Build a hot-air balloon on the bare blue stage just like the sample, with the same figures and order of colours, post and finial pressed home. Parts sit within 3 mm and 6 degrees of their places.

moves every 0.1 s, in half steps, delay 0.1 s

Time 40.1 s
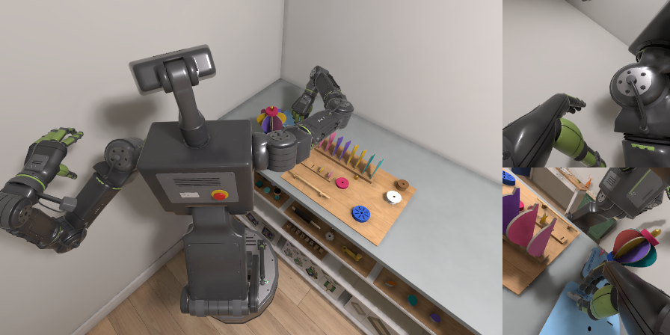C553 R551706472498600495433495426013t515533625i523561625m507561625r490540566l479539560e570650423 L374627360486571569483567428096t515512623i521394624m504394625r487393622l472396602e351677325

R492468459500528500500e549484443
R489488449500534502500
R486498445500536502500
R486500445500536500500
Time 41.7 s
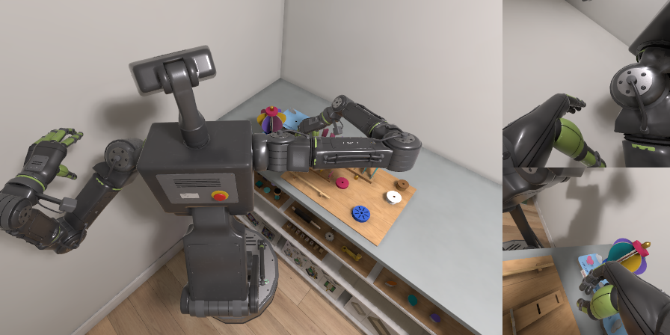C553 R549699430498600500401498517013t515533625i523561625m507561625r490540566l479539560e593632360 L374627360486571569483567428096t515512623i521394624m504394625r487393622l472396602e351677325

R531500457500536500500e478466424
R533500457498536498500
R533498457500536498500
R531500457500536500500
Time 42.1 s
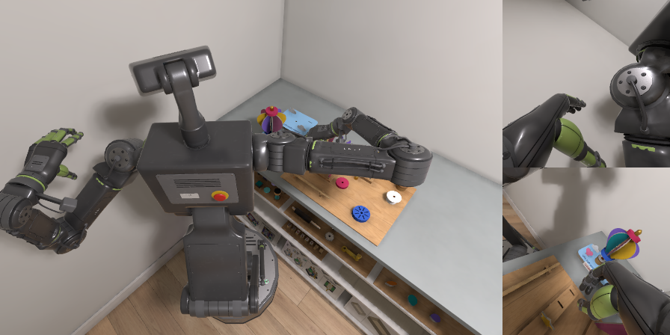C553 R556699420499600500410499543013t515533625i523561625m507561625r490540566l479539560e589625344 L374627360486571569483567428096t515512623i521394624m504394625r487393622l472396602e351678325

R531504457500534500500
R531510459500532498500
R521532473500524498500
R511552488498512500500
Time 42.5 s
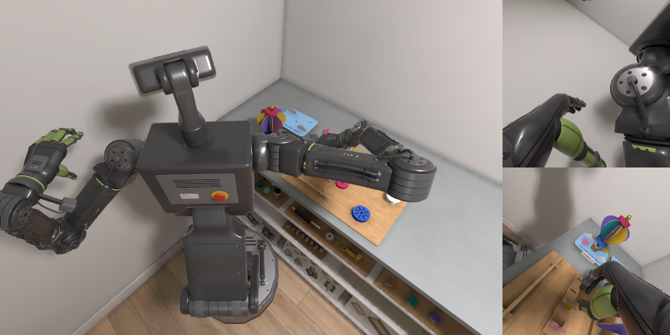C553 R563700410500600501424499565013t515533625i523561625m507561625r490540566l479539560e582619330 L374627360486571569483567428096t515512623i521394624m504394625r487393622l472396602e351677325

R504554499
R501542504
R500522502
hold
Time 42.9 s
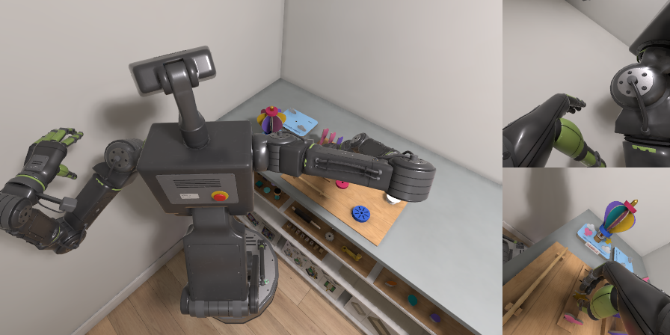C553 R564710408499600500428500569013t515533625i523561625m507561625r490540566l479539560e583621333 L374627360486571569483567428096t515512623i521394624m504394625r487393622l472396602e351677325

R498498500
hold
hold
hold
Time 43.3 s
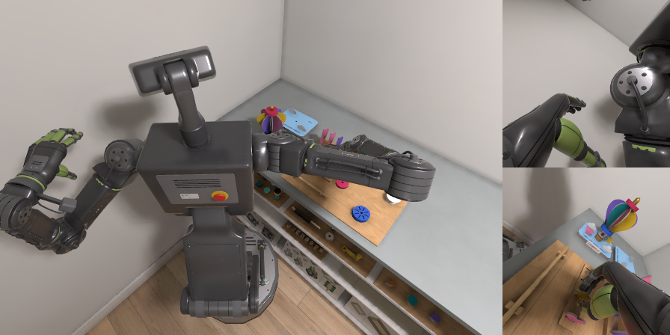C553 R564711408500600500427500569013t515533625i523561625m507561625r490540566l479539560e583621333 L374627360486571569483567428096t515512623i521394624m504394625r487393622l472396602e351677325

hold
hold
R499498504
hold
R498500502
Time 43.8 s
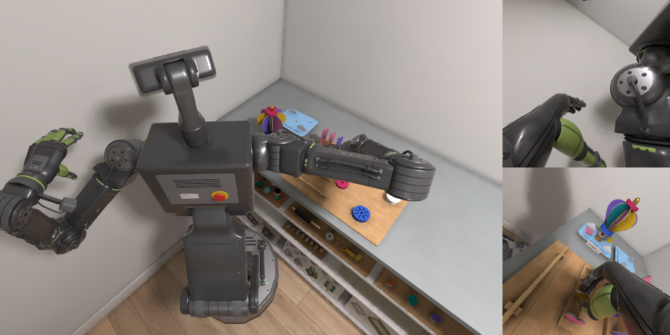C553 R564711409500600500427500569013t515533625i523561625m507561625r490540566l479539560e584621333 L374627360486571569483567428096t515512623i521394624m504394625r487393622l472396602e351677325

R498500502
hold
Rt500506500i500495500m500495500
hold
Rt500506500i500495500m499494500
Rt500506500i500495500m499494500
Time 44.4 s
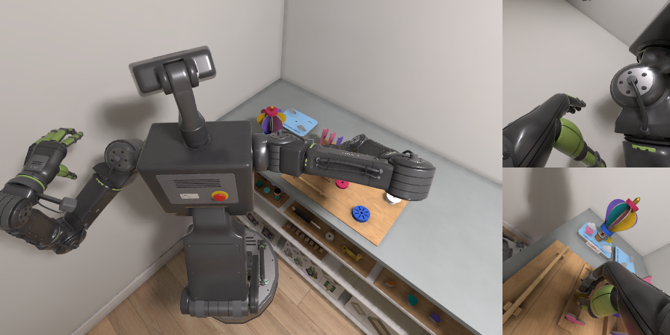C553 R564711409500600500427500569006t515537625i524557625m507557626r490540566l479539560e584621333 L374627360486571569483567428096t515512623i521394624m504394625r487393622l472396602e351677325

R498496502i500495500m500494500
R498480502t500504499i500499500m500499499
R498460502t500505498i499500499m500499498r500500499l500500499
R493444509500506500500r500500498l500500498
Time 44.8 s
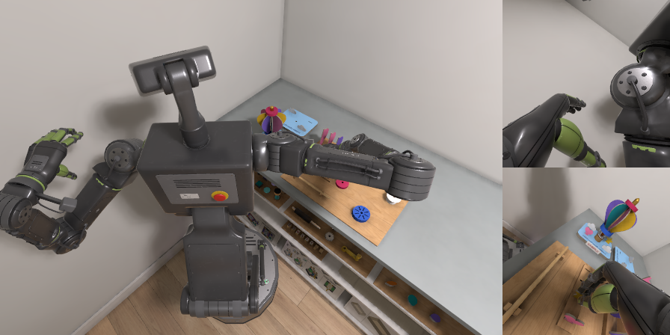C553 R564710409500600500427500569000t515539626i524554626m507554626r490540566l479539560e583621332 L374627360486571569483567428096t515512623i521394624m504394625r487393622l472396602e351677325

R487438520500514500500i500499499
R475458538500524500500i500498499r499501498l500500498
R465484555500532500500
R462496562500534500500
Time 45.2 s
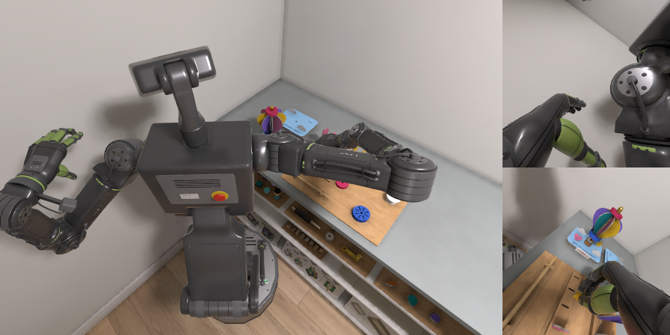C553 R561699413500600500435500576000t515540625i524555625m506555625r490540564l479539557e581616331 L374627360486571569483567428096t515512623i521394624m504394625r487393622l472396602e351677325

R465498557500534500500
R470498548502530500500
R475498540502522500500e503456564
R478498533500518502500e507488539
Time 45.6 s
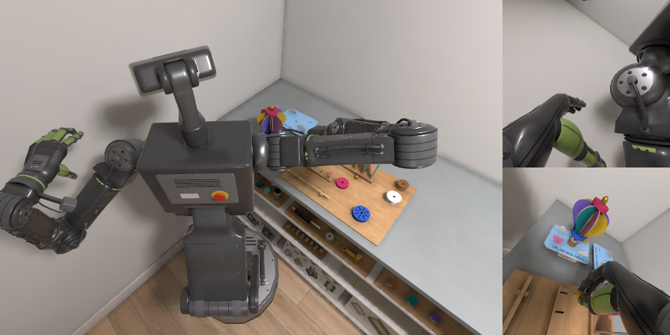C553 R555698424501600500455501589000t515540625i524555625m506555625r490541563l479539557e584605346 L374627360486571569483567428096t515512623i521394624m504394625r487393622l472396602e351677325

R480498533500520502500e516528516
R484498545500526500500e528560510
R486496560502534500500
R492496572502538500500
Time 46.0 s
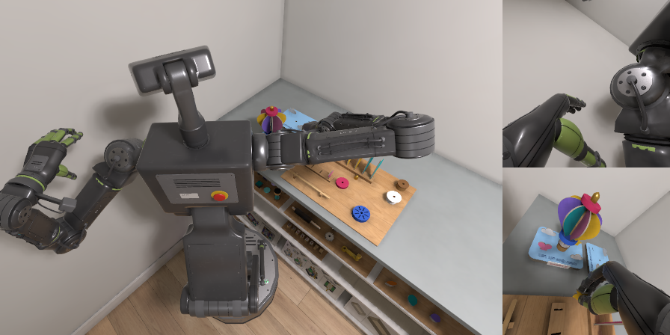C553 R550698432501600499469501595000t515540625i524555625m506555625r490541563l479539557e587610353 L373627360486571569483567428096t515512623i521394624m504394625r487393622l472396602e351677325

R496494575502538500500
R500496575500538500500
R500496573500538500500
R502496570500538498500
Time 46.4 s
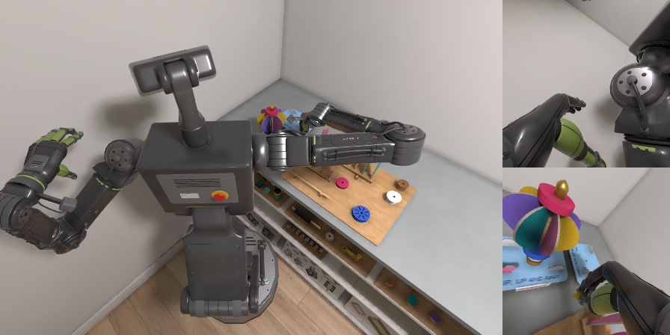C553 R549698447500600500497500600000t515540625i524555625m506555625r490541563l479539557e593628364 L374627360486571569483567428096t515512623i521394624m504394625r487393622l472396602e351677325

R507496570500538498500
R515496569500536500500
R521498566500536500500
R527498563500536498500
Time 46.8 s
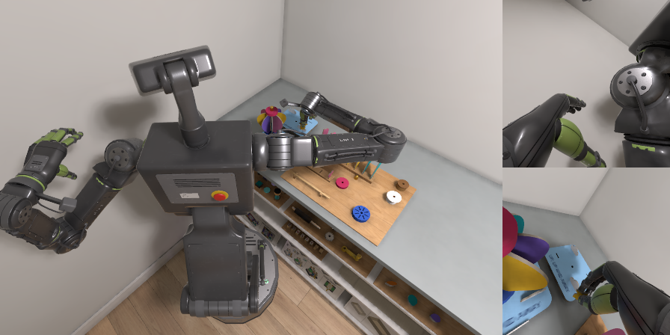C553 R550697462501600500525500597000t515540625i524555625m506555625r490541563l479539557e593644379 L374627360486571569483567428096t515512623i521394624m504394625r487393622l472396602e351677325

R533498562500536498500
R537498562500536498500
R536500560500536500500
R534516554500534500500
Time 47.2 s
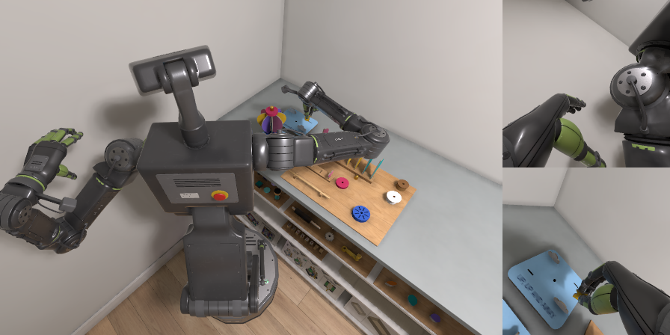C553 R557697476501600499550500587000t515540625i524555625m506555625r490541563l479539557e588653392 L374627360486571569483567428096t515512623i521394624m504394625r487393622l472396602e351677325

R529536547500528498500
R518548530500518498500
R508550511e495512505
R502534500
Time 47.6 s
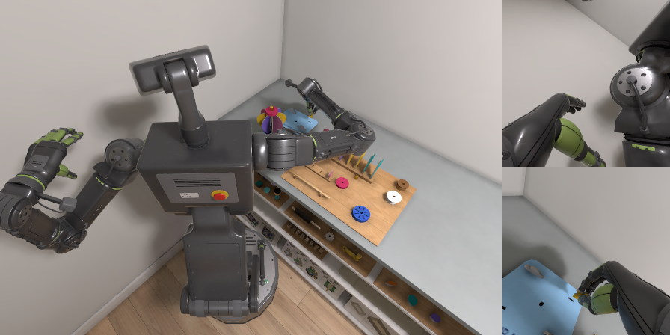C553 R563703485501600498567501575000t515540625i524555625m506555625r490541563l479539557e583660400 L374627360486571569483567428096t515512623i521394624m504394625r487393622l472396602e351677325

R500512500
hold
hold
hold
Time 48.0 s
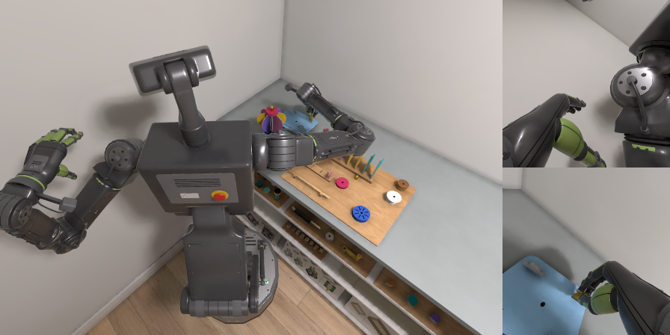C553 R563708485502600499567500574000t515540625i524555625m506555625r490541563l479539557e583660400 L374627360486571569483567428096t515512623i521394624m504394625r487393622l472396602e351677325

R500504500502498500500
R502508498
hold
R500502500500498498500
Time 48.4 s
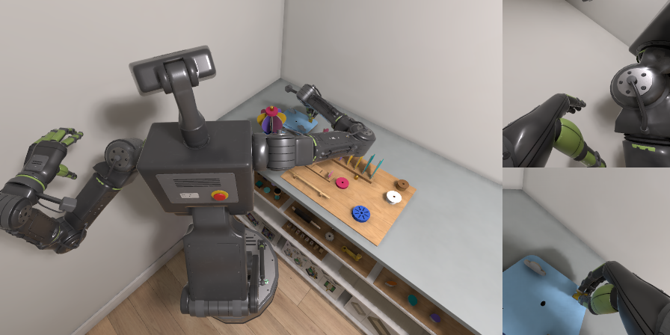C553 R563709485502600500566499575000t515540625i524555625m506555625r490541563l479539557e584660399 L374627360486571569483567428096t515512623i521394624m504394625r487393622l472396602e351677325

hold
R498500500500500500500
hold
hold
Rt501504499
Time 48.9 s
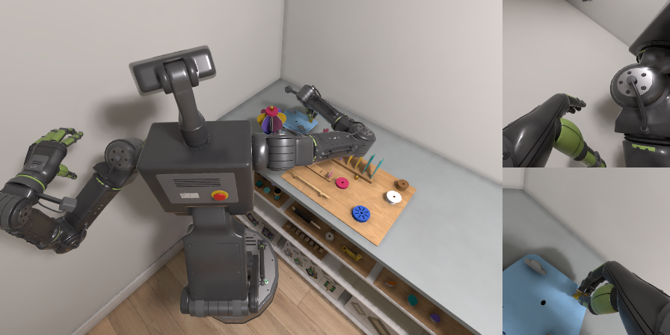C553 R563709485502600500566499575000t515540625i524555625m506555625r490541563l479539557e584660399 L374627360486571569483567428096t515512623i521394624m504394625r487393622l472396602e351677325

hold
hold
R500498502
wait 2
R500500502498500500500
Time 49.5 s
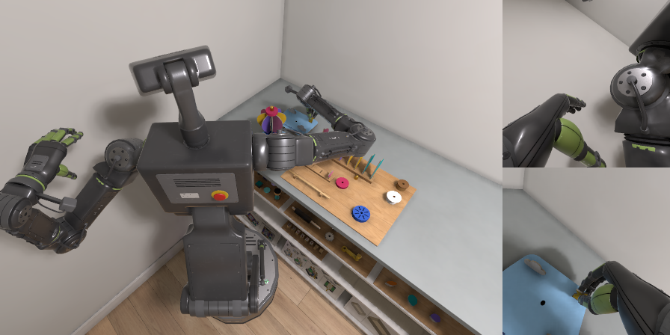C553 R563709485502600500566499575000t516540625i524555625m506555625r490541563l479539557e584660399 L374627360486571569483567428096t515512623i521394624m504394625r487393622l472396602e351677325

R500504502
R500508502
hold
R498504500
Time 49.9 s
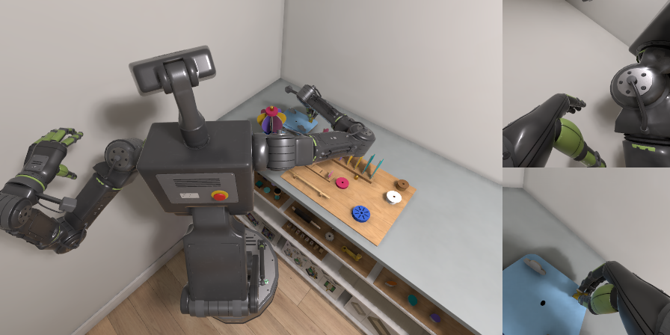C553 R564710485502600499566499575000t516540625i524555625m506554625r490541563l479539557e583661399 L374627360486571569483567428096t515512623i521394624m504394625r487393622l472396602e351677325

hold
hold
hold
R502500500500500500500
R502496500
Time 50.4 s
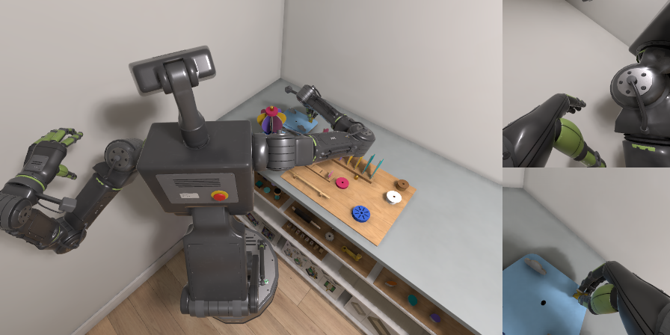C553 R563710485502600499566499575000t516540625i524555625m506554625r490541563l479539557e583661399 L374627360486571569483567428096t515512623i521394624m504394625r487393622l472396602e351677325

hold
hold
R500498502
hold
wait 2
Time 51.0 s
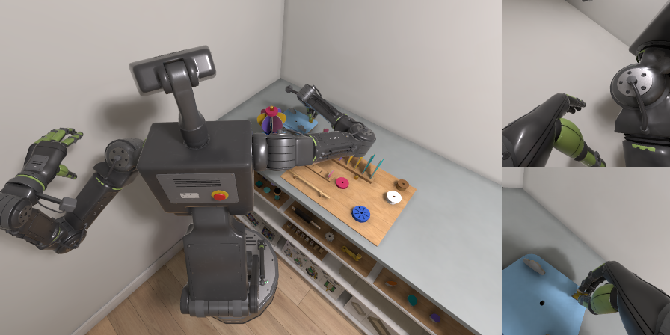C553 R564709485502600499566499575000t516540625i524555625m506554625r490541563l479539557e584660399 L374627360486571569483567428096t515512623i521394624m504394625r487393622l472396602e351677325

R500498502502498500500
hold
R500500502500498500500
R498502502
R498506500
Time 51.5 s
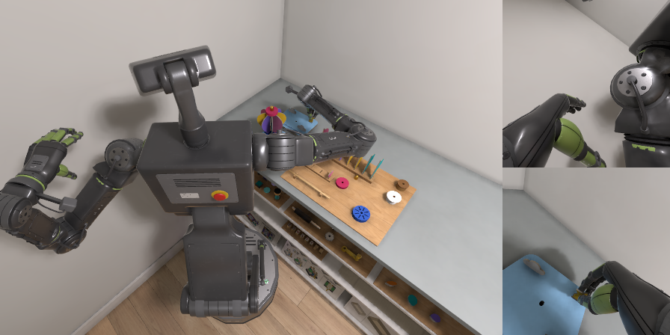C553 R564709485502600500565499576000t516540625i524555625m506554625r490541563l479539557e584660398 L374627360486571569483567428096t515512623i521394624m504394625r487393622l472396602e351677325

R498508500
hold
hold
hold
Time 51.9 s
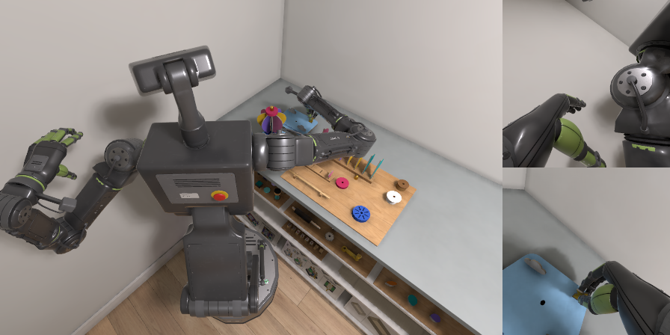C553 R564710485502600500565498576000t516540625i524555625m506554625r490541563l479539557e584661398 L373627360486571569483567428096t515512623i521394624m504394625r487393622l472396602e351677325

hold
hold
R500508502
R500512502
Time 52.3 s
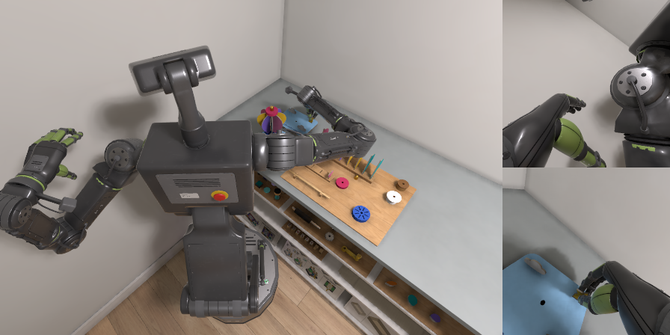C553 R564710485502600500565499576000t516540625i524555625m506554625r490541563l479539557e584661398 L374627360486571569483567428096t515512623i521394624m504394625r487393622l472396602e351677325

R500512500498500502500
R500510500
hold
hold
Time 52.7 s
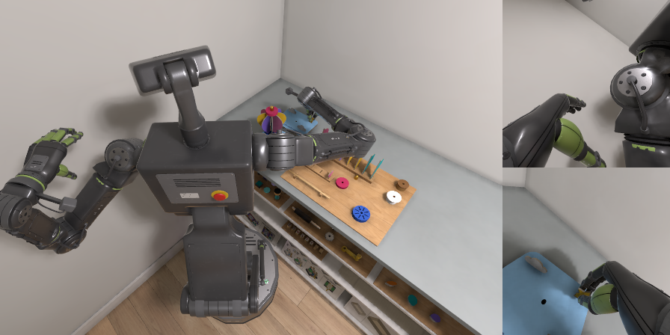C553 R564712485501600500565500576000t516540625i524555625m506554625r490541563l479539557e584661398 L374627360486571569483567428096t515512623i521394624m504394625r487393622l472396602e351677325

hold
Rt500502499i500499500m500499500
Rt500501500i500499500m500499500
Rt500498500i500502500m500502500
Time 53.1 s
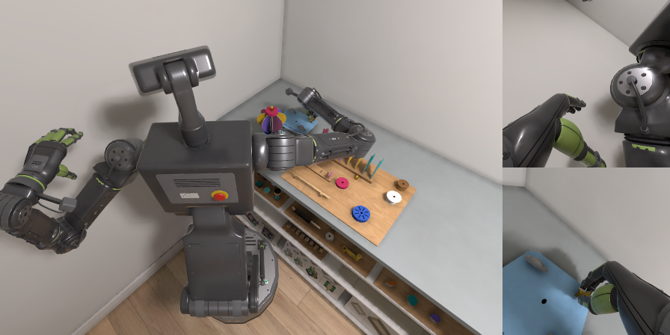C553 R564712485501600499565500576000t516540625i524555625m506554625r490541563l479539557e584661398 L374627360486571569483567428096t515512623i521394624m504394625r487393622l472396602e351677325

Rt500496500i500505500m500505500
Rt500492500i500508500m500507500r500500501l500500501
Rt500494500i500504500m500505500r500500502l500500502
Ri500501500m500502500
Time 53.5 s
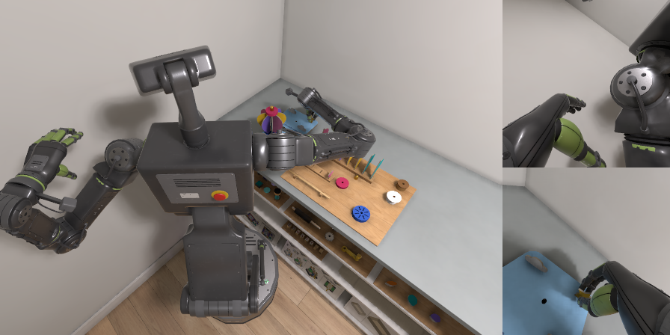C553 R564713485501600499565500576009t516535625i524560625m506559625r490541563l479539557e584661398 L374627360486571569483567428096t515512623i521394624m504394625r487393622l472396602e351677325

Rt500500499r500500502
Rl501500501
Rt499501500
hold
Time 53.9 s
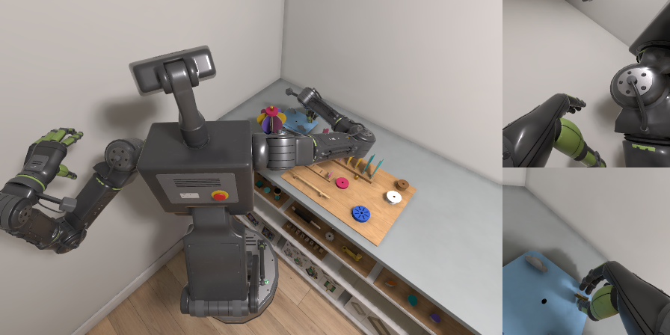C553 R564713485501600499565500576014t516533624i524561625m506561625r490541565l478539559e584661398 L374627360486571569483567428096t515512623i521394624m504394625r487393622l472396602e351677325

hold
hold
R500494502
R498490502
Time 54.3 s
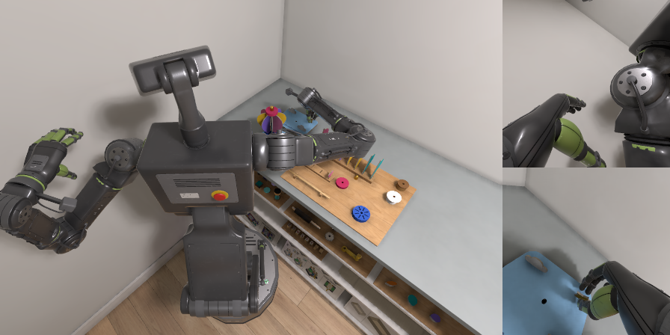C553 R564713485501600499565500576013t515533625i524561625m506561625r490541566l479539559e584661398 L374627360486571569483567428096t515512623i521394624m504394625r487393622l472396602e351677325

R498488502
R498490502
hold
R500498502
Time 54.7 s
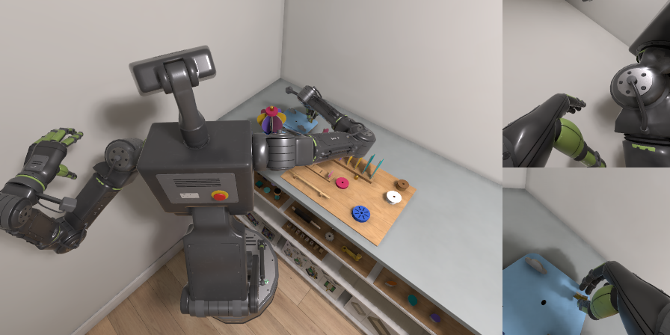C553 R564711485501600500565500576013t515533625i524561625m506561625r490541566l479539559e584661399 L374627360486571569483567428096t515512623i521394624m504394625r487393622l472396602e351677325

hold
hold
Rt500506500i500495500m500495500
hold
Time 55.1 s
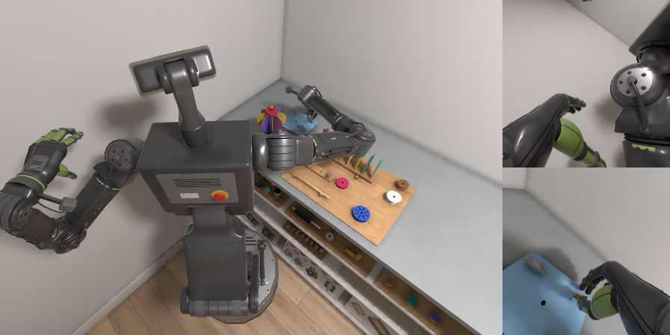C553 R564710485501600499565500576013t515533625i524561625m506561625r490541566l479539559e584661399 L374627360486571569483567428096t515512623i521394624m504394625r487393622l472396602e351677325

Rt500506500i500495500m500495500
Rt500506500i500495500m500495500
Ri500495500m500495500
Rt500504498i499499499m500499499
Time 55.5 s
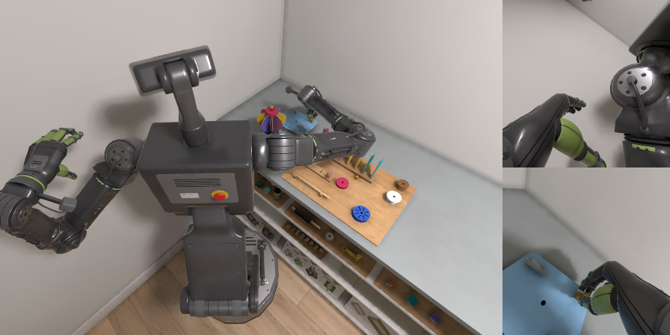C553 R564710485501600499565500576001t515539625i524555626m506555626r490541566l479539559e584661399 L374627360486571569483567428096t515512623i521394624m504394625r487393622l472396602e351677325

Rt501505498r500500499l500500499
Rr500500498l500500498
Ri500499500m500498499r500500497
Ri500498500l500500498
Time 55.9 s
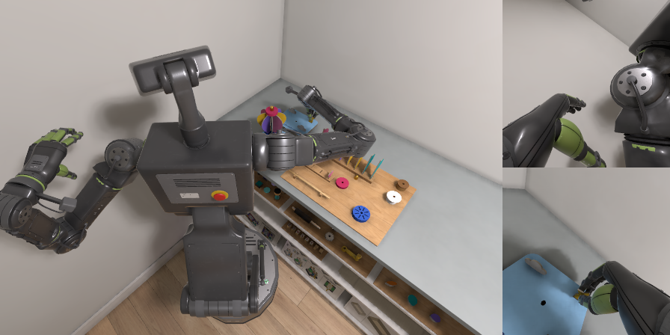C553 R564710485501600499565500576000t515540625i524556625m507556625r490541565l479539558e584661399 L374627360486571569483567428096t515512623i521394624m504394625r487393622l472396602e351677325

hold
hold
R500496502
R500494502
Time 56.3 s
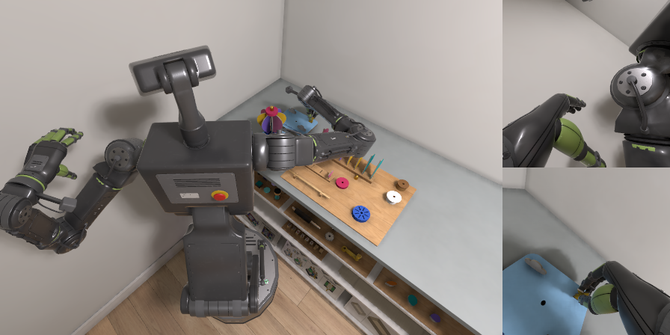C553 R564710485501600499565500576000t515540625i524556626m507555625r490541563l478539557e584661399 L374627360486571569483567428096t515512623i521394624m504394625r487393622l472396602e351677325

hold
hold
hold
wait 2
R496500499504504499500
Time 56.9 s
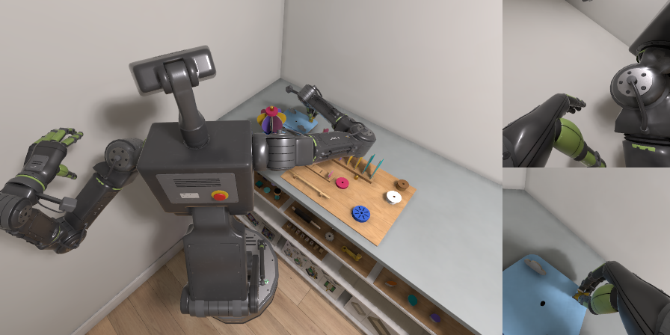C553 R564710485501600499565500576000t515540625i524556626m507555625r490541563l478539557e584661399 L374627360486571569483567428096t515512623i521394624m504394625r487393622l472396602e351677325

R493502495508506499500
R495502497508504499500
R498502500
R498502502500500500500
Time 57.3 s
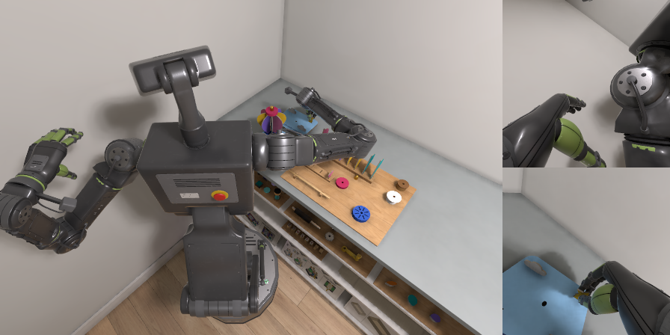C553 R563710485502600504567496574000t515540625i524556626m507555625r490541563l478539557e584661398 L374627360486571569483567428096t515512623i521394624m504394625r487393622l472396602e351677325

hold
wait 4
R500500502
R500502502
R500504502
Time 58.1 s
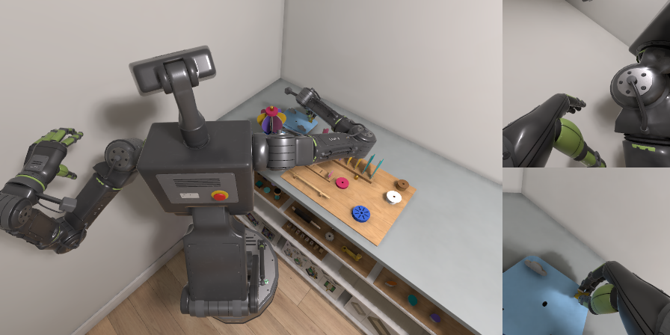C553 R563710485502600504567496574000t515540625i524556626m507555625r490541563l478539557e584661398 L374627360486571569483567428096t515512623i521394624m504394625r487393622l472396602e351677325

R500504502
R500504500
hold
hold
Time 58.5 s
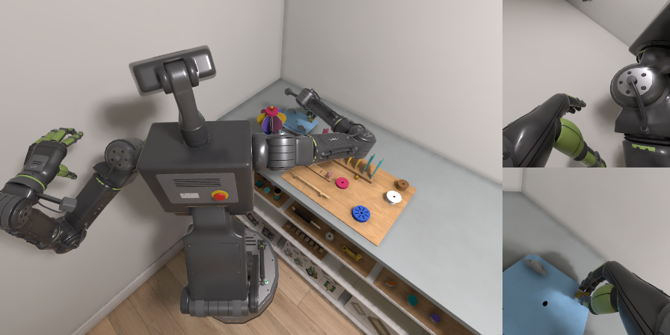C553 R563711485502600504567496574000t515540625i524556626m507555625r490541563l478539557e584661398 L374627360486571569483567428096t515512623i521394624m504394625r487393622l472396602e351677325

R500500502
hold
hold
hold
R498502502
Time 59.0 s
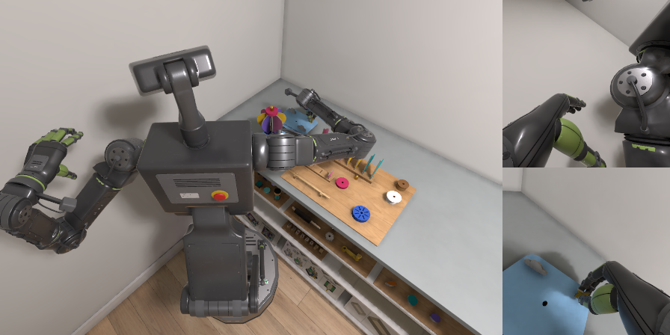C553 R563712485502600504567496574000t515540625i524556626m507555625r490541563l478539557e584661398 L374627360486571569483567428096t515512623i521394624m504394625r487393622l472396602e351677325

R498506502
R500508500
R500506500
hold
